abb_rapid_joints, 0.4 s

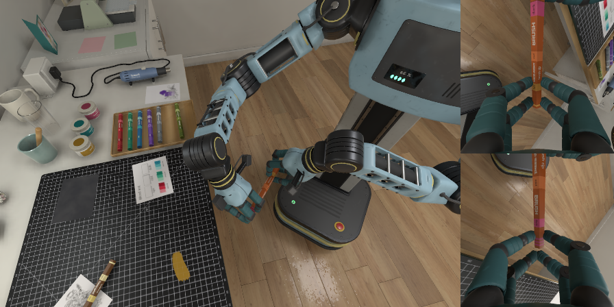R joints 38 41 -30 88 78 -94 -65, 506 -214 826, -2 47 -88, 0 88 47, 8, tips 19 -9 130, 19 15 131, -19 5 130, -19 -5 130. L joints 35 -10 -57 90 -141 86 -21, 363 -208 828, -1 -53 -85, 1 -85 53, 7, tips 19 11 130, 19 -12 131, -19 -12 131, -19 11 130. Torso joints 630. Camera 691 -136 1378, -47 -32 -82, -54 84 -2
T_ROB_R: MoveAbsJ [38.1,41.2,-30.4,88.0,77.9,-93.8,-64.5], vmax, fine, tool0;
T_ROB_R: g_MoveTo 7.5;
T_ROB_R: Set_thumb [18.6,-8.8,129.8];
T_ROB_R: Set_index [18.6,14.9,131.1];
T_ROB_R: Set_middle [-18.6,4.5,130.1];
T_ROB_R: Set_ring [-18.6,-4.8,130.2];
T_ROB_L: MoveAbsJ [34.6,-9.6,-56.7,90.1,-140.7,85.5,-21.3], vmax, fine, tool0;
T_ROB_L: g_MoveTo 7.2;
T_ROB_L: Set_thumb [18.6,11.0,129.5];
T_ROB_L: Set_index [18.6,-12.4,130.6];
T_ROB_L: Set_middle [-18.6,-12.4,130.6];
T_ROB_L: Set_ring [-18.6,11.1,130.0];
Set_torso [630.1];

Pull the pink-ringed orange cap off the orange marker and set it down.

T_ROB_R: MoveAbsJ [39.2,40.3,-30.8,86.3,77.5,-94.0,-65.1], vmax, fine, tool0;
T_ROB_R: g_MoveTo 0.0;
T_ROB_R: Set_thumb [18.6,19.5,111.4];
T_ROB_R: Set_index [18.6,-29.5,96.3];
T_ROB_R: Set_middle [-18.6,-33.5,95.1];
T_ROB_R: Set_ring [-18.6,33.8,94.3];
T_ROB_L: MoveAbsJ [34.6,-9.6,-56.8,90.2,-140.7,85.5,-21.2], vmax, fine, tool0;
T_ROB_L: g_MoveTo 0.0;
T_ROB_L: Set_thumb [18.6,-15.0,113.5];
T_ROB_L: Set_index [18.6,29.4,96.3];
T_ROB_L: Set_middle [-18.6,29.4,96.3];
T_ROB_L: Set_ring [-18.6,-28.9,99.0];
